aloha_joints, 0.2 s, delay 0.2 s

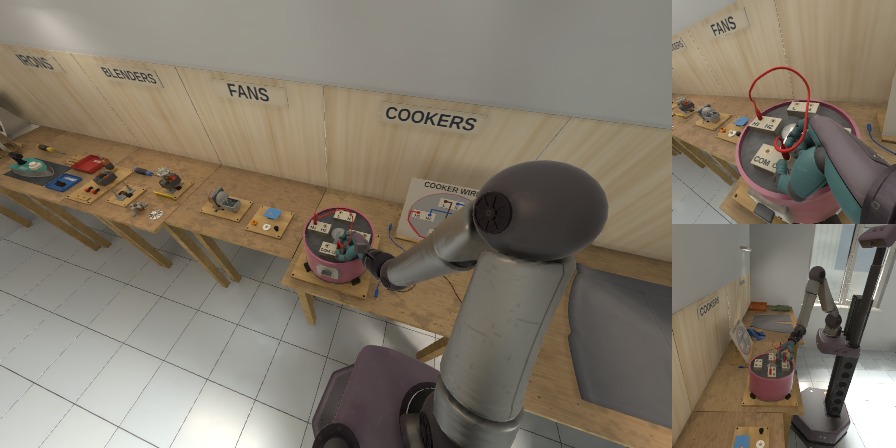R joints -25 32 12 132 -28 -44 63, 358 361 176, -19 74 -65, 96 29 5, 8, tips 18 31 107, 18 64 107, 7 43 71, -10 41 61, -22 40 56. Torso joints 696. Base. Camera 9 189 795, 56 28 -78, 45 -89 0
[-0.433, 0.566, 0.206, 2.299, -0.494, -0.762, 1.097, 0.08, 0.018, 0.031, 0.107, 0.018, 0.064, 0.107, 0.007, 0.043, 0.071, -0.010, 0.041, 0.061, -0.022, 0.040, 0.056, 0.696, 0.000, 0.000, 0.000]

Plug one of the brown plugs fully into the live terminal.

[-0.328, 0.589, 0.151, 2.316, -0.774, -0.934, 1.001, 0.15, 0.018, 0.027, 0.107, 0.017, 0.068, 0.107, 0.007, 0.044, 0.075, -0.010, 0.040, 0.065, -0.022, 0.040, 0.058, 0.696, 0.000, 0.000, 0.000]
